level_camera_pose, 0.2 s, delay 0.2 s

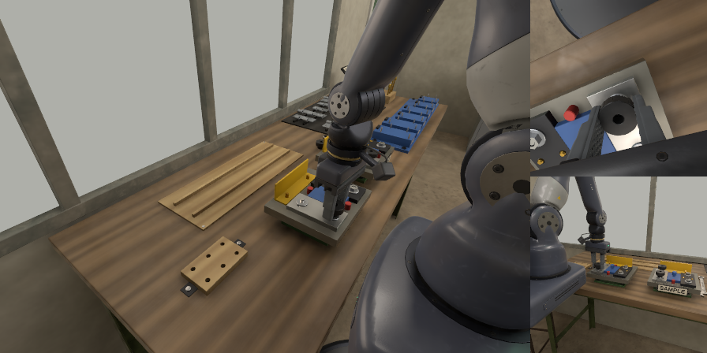R 150 357 434, 0 100 0, -68 0 -73, 34. Base. Camera 438, 1 54 84, 100 -2 0
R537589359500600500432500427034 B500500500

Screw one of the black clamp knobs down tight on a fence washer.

R537589359500600500430500428045
